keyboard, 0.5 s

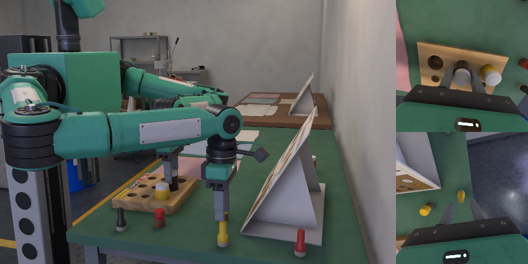R 50 362 788, 1 100 0, -28 0 -96, 40. L -87 383 1082, 1 100 0, -30 1 -95, 41. Base. Camera 1250, 0 22 98, 100 2 0

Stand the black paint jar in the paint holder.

L> f5 x5
